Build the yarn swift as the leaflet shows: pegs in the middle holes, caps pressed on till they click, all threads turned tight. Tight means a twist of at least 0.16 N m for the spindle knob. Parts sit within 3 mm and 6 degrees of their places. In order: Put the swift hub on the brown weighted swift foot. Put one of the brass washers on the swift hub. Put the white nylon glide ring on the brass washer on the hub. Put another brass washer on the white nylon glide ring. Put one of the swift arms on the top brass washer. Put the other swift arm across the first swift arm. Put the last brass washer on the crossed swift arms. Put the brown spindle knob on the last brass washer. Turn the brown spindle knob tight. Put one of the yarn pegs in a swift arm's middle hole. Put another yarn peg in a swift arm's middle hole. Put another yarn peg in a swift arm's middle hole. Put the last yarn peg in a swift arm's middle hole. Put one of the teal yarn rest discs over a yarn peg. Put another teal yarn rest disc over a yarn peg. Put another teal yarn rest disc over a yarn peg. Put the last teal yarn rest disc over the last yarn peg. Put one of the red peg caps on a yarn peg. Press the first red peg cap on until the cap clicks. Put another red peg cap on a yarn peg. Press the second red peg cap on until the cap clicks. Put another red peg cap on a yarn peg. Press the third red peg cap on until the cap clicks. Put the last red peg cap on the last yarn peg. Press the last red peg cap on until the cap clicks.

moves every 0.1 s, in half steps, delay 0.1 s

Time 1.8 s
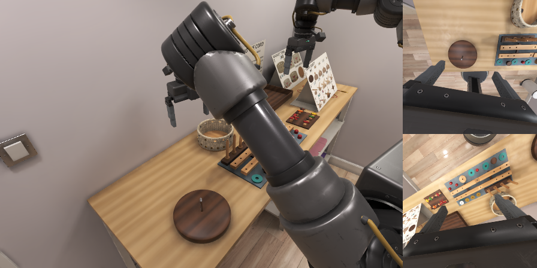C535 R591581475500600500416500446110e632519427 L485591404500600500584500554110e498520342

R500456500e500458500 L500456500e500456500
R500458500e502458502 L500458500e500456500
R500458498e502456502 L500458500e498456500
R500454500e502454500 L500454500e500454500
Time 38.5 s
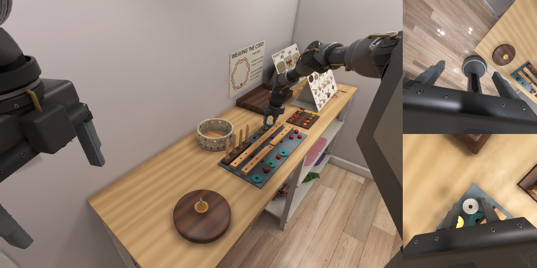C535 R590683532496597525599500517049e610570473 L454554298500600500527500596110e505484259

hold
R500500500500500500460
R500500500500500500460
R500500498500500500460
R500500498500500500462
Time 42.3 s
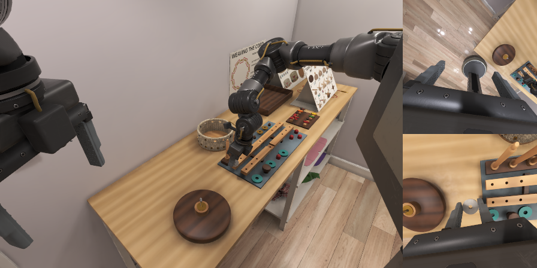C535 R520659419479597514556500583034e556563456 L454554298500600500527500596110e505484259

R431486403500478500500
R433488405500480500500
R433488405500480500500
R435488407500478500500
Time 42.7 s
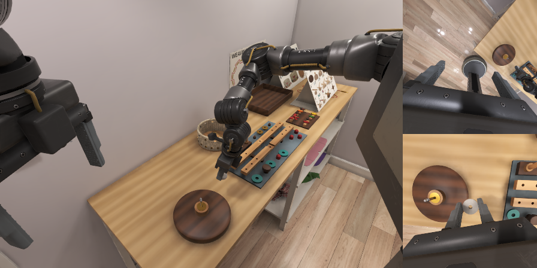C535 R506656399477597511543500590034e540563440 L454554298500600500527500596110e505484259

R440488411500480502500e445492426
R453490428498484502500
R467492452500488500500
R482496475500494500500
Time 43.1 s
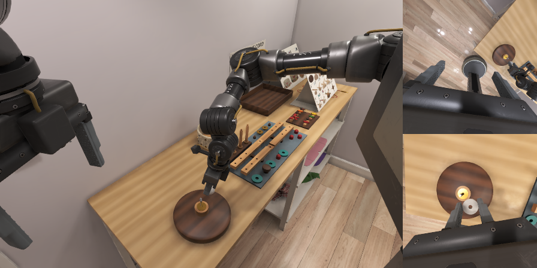C535 R495654382476597508531500595034e532562428 L454554298500600500527500596110e504483259

hold
hold
hold
hold
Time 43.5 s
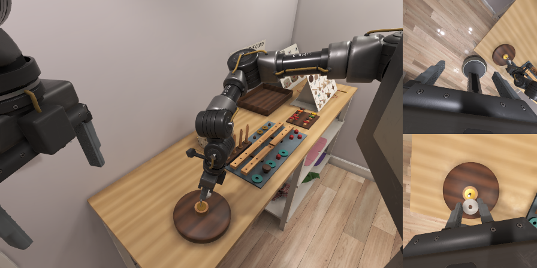C535 R493654380476597507529500596034e531562426 L454554298500600500527500596110e504483259

hold
R490508503
R479516507
R475520506
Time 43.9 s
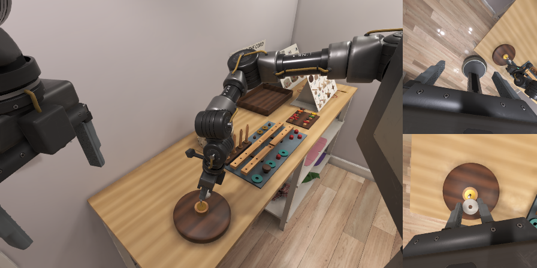C535 R491656381476597508529500596034e531563426 L454554298500600500527500596110e504483259

R478518504
R488516503
R496514500
R500512500
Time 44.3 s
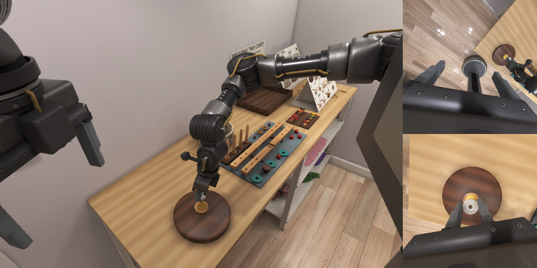C535 R488659381476597507529500596034e531565425 L454554298500600500527500596110e504483259

R500512500
R500512500
R500512500
R500512500
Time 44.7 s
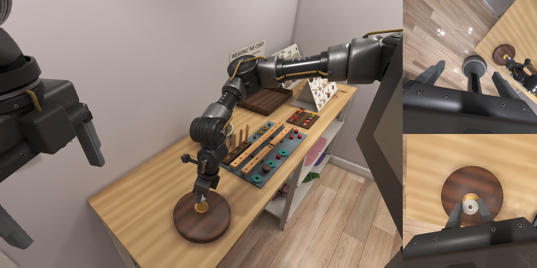C535 R488662381476597507529500596034e531567424 L454554298500600500527500596110e504483259

R502514500
R502514500
R500512500
R500508500
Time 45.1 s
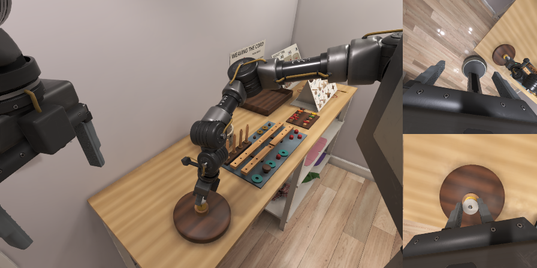C535 R488664381476597507529500596034e531569424 L454554298500600500527500596110e504483259

hold
hold
hold
R500512500
R500526500
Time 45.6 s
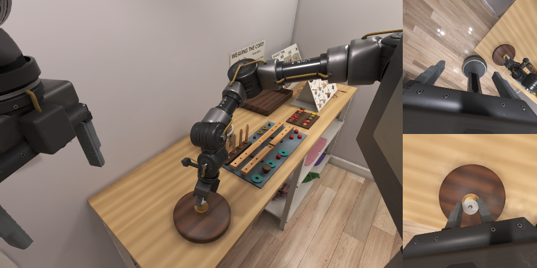C535 R488665381476597507529500596034e531570424 L454554298500600500527500596110e504483259

R502532500
R500526500
R500520500
R500514500
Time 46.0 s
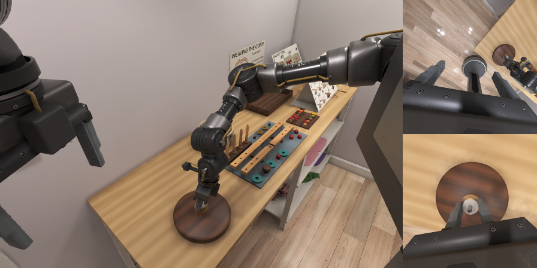C535 R488671381476597508529500596034e532574422 L454554298500600500527500596110e504483259

hold
hold
hold
R500500500500500500514
hold
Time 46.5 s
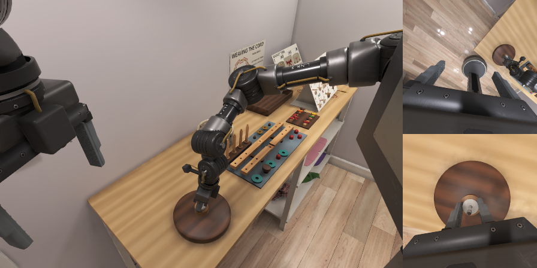C535 R488672381476597507529500596034e532574422 L454554298500600500527500596110e504483259

hold
hold
R502488500
R502466500
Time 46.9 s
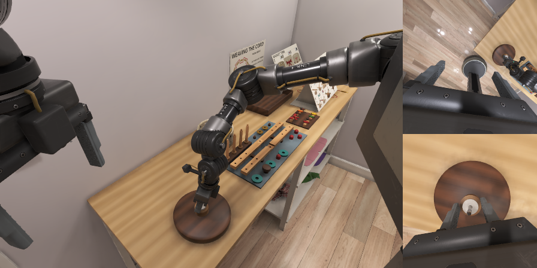C535 R488672381476597507529500596048e532574422 L454554298500600500527500596110e504483259

R502438502
R506414504
R522416522500498498500e505438540
R549444548498498496500
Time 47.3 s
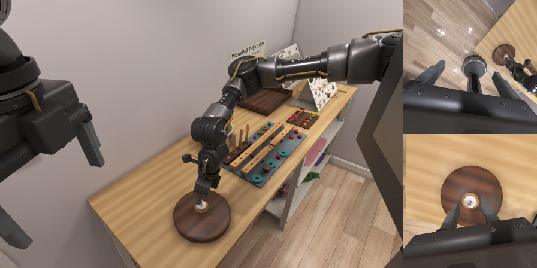C535 R490657383475597507529500596048e532564428 L454554298500600500527500596110e504483259

R573480571498498494500
R580502580498496494500
R580512584498496494500
R578514584498496494500
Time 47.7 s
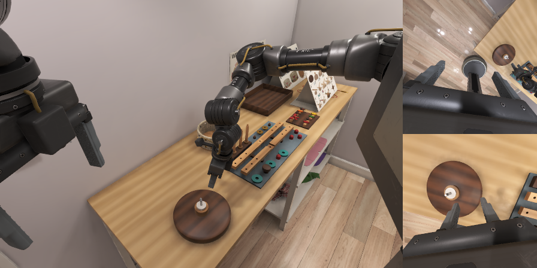C535 R505655398479598506527500596048e544562444 L454554298500600500527500596110e505483259

R576512582498496494500
R576514584498496494500e583492570
R574514586498498494500
R570514587498498494500
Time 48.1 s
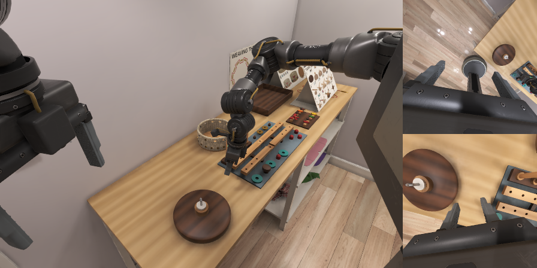C535 R521658416483598504524500597048e561561460 L454554298500600500527500596110e505483259

R568514589498496494500
R567514593498496494500
R565512593498496496500
R563512593500496496500
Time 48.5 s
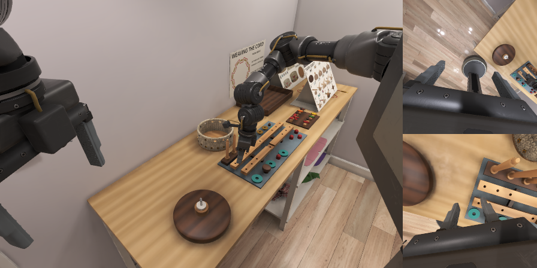C535 R534661435486599503522500598048e581560470 L454554298500600500527500596110e505483259

R561512593500496494500
R561512597498496494500
R557512598498498494500e569486515
R555514598498498494500e561482512
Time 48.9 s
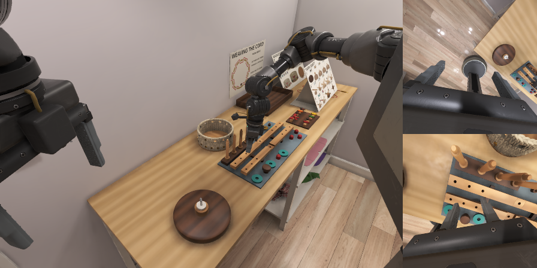C535 R547663454490600502519500598048e598557475 L454554298500600500527500596110e505484259

R553512598500496496500
R553512598500496496500
R553512600500496494500
R551512602500496494500
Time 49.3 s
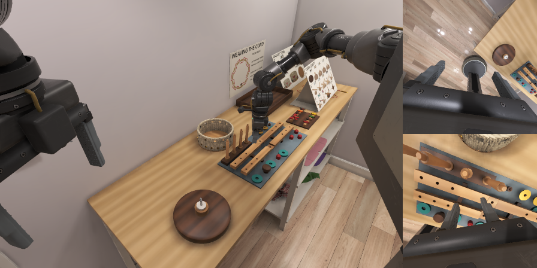C535 R557666475494600501516500599048e608556476 L454554298500600500527500596110e505484259

R547512602500496496500
R545512603500498496500
R543512601498498494500
R541512597500498494500
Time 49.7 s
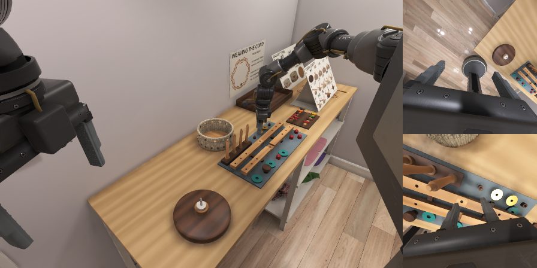C535 R567668496497600500514501599048e609557476 L454554298500600500527500596110e505484259

R534510585500496496500
R525506564
R513502539502498498500
R509502519502500498500
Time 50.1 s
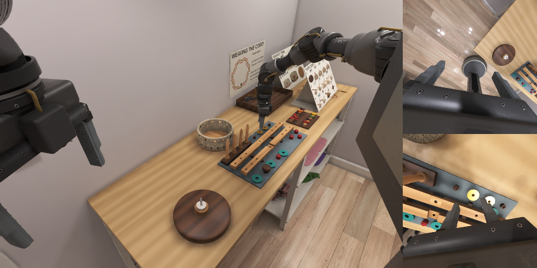C535 R572670510500600500512500599048e605560475 L454554298500600500527500596110e505484259

hold
hold
R498498498
hold
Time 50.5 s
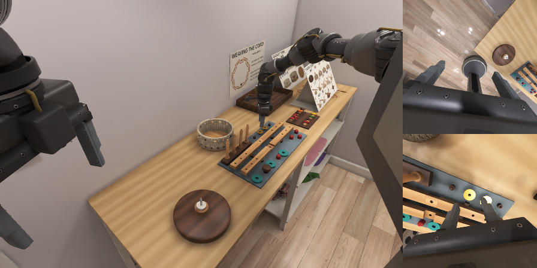C535 R572670511500600500512500599048e605560475 L454554298500600500527500596110e505484259

hold
R500522500500498500500e482508497
R500544498500494500500
R498556498
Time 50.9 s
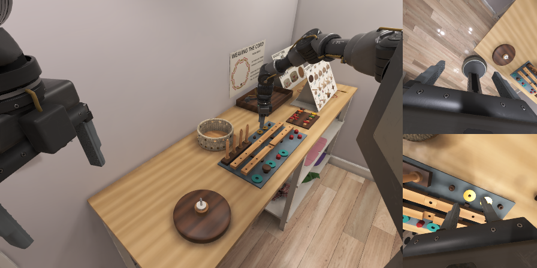C535 R572674511500600500510500599048e602562474 L455554298500600500527500596110e505483259

R500556500500496500500
R500542500
R500528498
R500512500
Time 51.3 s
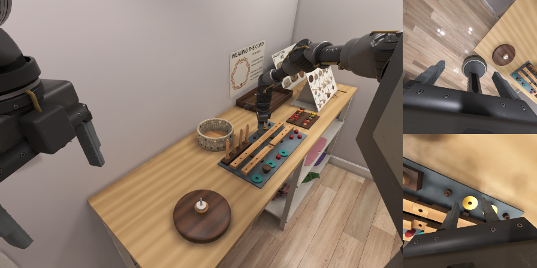C535 R572683511500600500509500600048e597569472 L454554298500600500527500596110e505483259

hold
hold
hold
R500500500500500500460
R500500500500500500460
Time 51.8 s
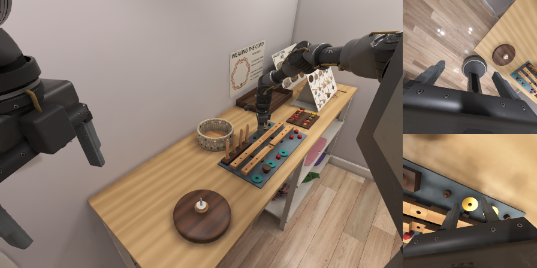C535 R572684511500600500509500600048e597570472 L454554298500600500527500596110e505483259

R500500498500500500460
R500498498500500500460
hold
hold
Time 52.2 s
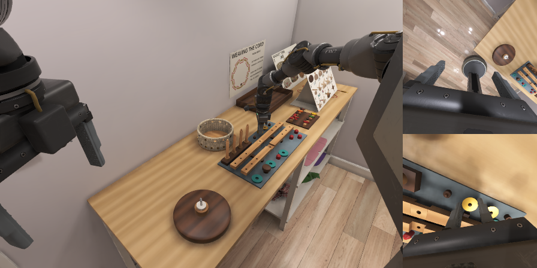C535 R572684510500600500509500600034e597570472 L454554298500600500527500596110e505483259

hold
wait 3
R500480500
R500460496
R498444476
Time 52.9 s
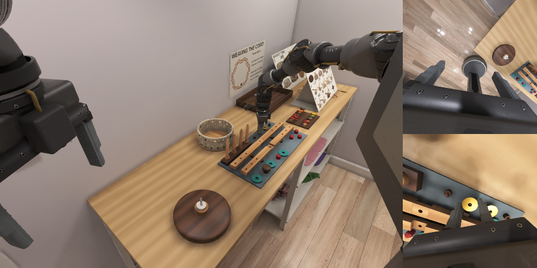C535 R572680510500600500509500600034e599566473 L454554298500600500527500596110e505483259

R492442449
R482456420
R473476398
R466488391
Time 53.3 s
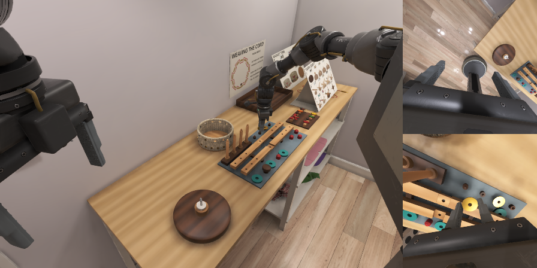C535 R569671496500600500509500600034e608558476 L455554298500600500527500596110e505483259

R458488391498502500500
R453488394
R451488394
R449488396e448504494
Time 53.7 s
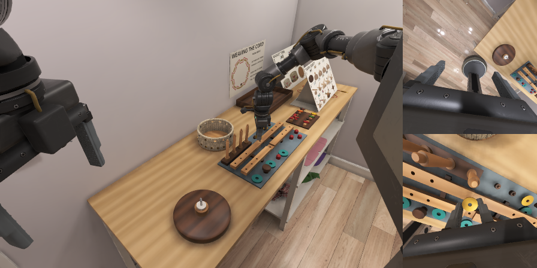C535 R560669474500600500510500600034e605557475 L454554298500600500527500596110e505483259

R443486398e438504492
R441486401500502500500e431504489
R441488403
R437486403
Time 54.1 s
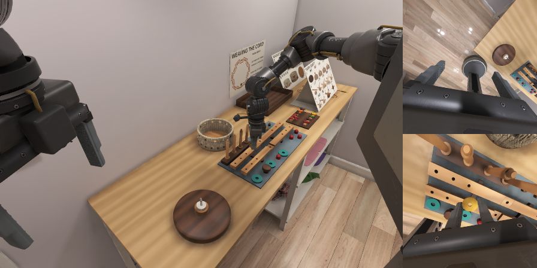C535 R548666453500600500511500599034e592558473 L454554298500600500527500596110e505484259

R437486403
R435486405
R433484405
R431484407
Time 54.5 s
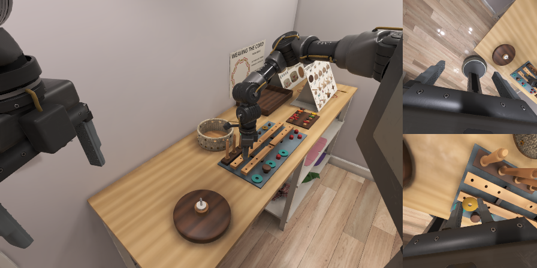C535 R535663434500600500511500599034e574561467 L454554298500600500527500596110e505484259

R430486409e404502447
R430486411500502500500
R428484411
R428484409
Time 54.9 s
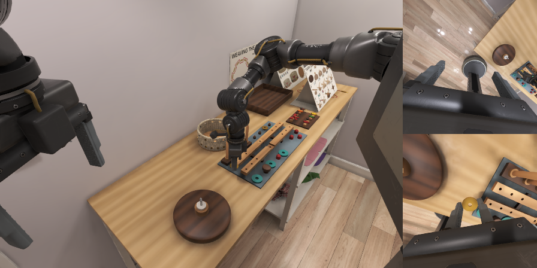C535 R520660415500600500512500599034e555561455 L454554298500600500527500596110e505483259

R428484411
R426484410
R426484412
R428486413500502502500
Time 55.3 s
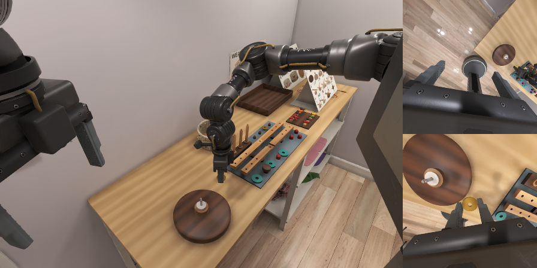C535 R505657396500600500511500599034e539562439 L454554298500600500527500596110e505483259

R434486417
R449488434
R463490455
R481496479
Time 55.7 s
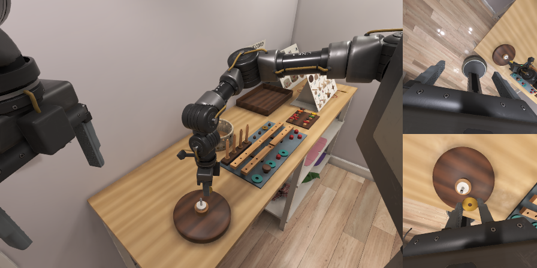C535 R494655382500600500512500599034e530561425 L454554298500600500527500596110e505483259

hold
hold
hold
hold
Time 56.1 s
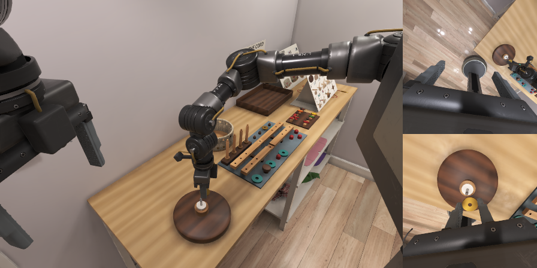C535 R494655382499600500512500599034e529561424 L454554298500600500527500596110e505483259

hold
R492508497
R484516497
R480520497
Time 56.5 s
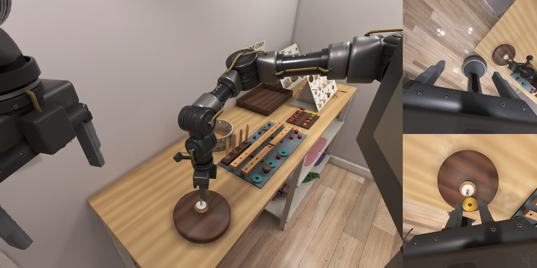C535 R492656381500600500512500599034e529562422 L454554298500600500527500596110e505483259

R480518497500500500500
R488518499
R496516500
R502514500
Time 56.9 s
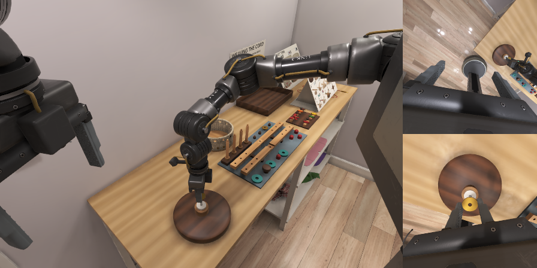C535 R489660381500600500512500599034e528565420 L454554298500600500527500596110e505483259

R502510500
R500510500
R500510500e498502496
R500512500e498500496
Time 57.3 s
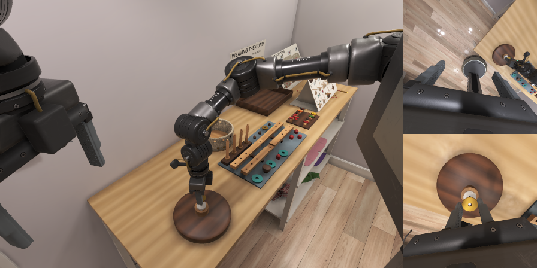C535 R490663381500600500512500599034e528566419 L454554298500600500527500596110e505483259

R500512500
R500514500
R500514500
hold
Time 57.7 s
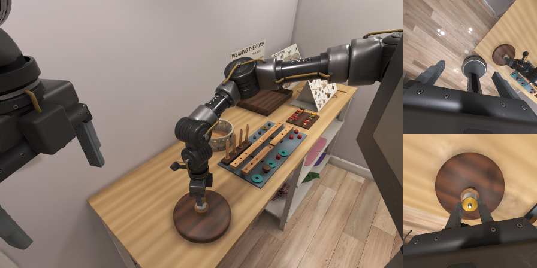C535 R489665381500600500512500599034e528567418 L454554298500600500527500596110e505483259

hold
hold
R502500500500500502500
R502496500500500506500
hold
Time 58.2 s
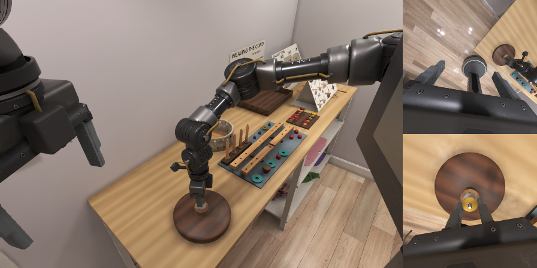C535 R490666381499600500512500599034e528567419 L454554298500600500527500596110e505483259

hold
R500502498
R500506498
hold
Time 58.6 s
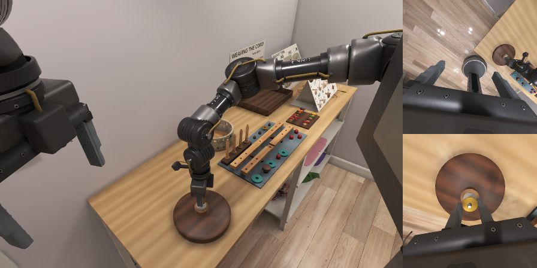C535 R490665381497600500512501599034e529567419 L454554298500600500527500596110e505483259

hold
hold
R502514500502500504500
R502526500501500508500
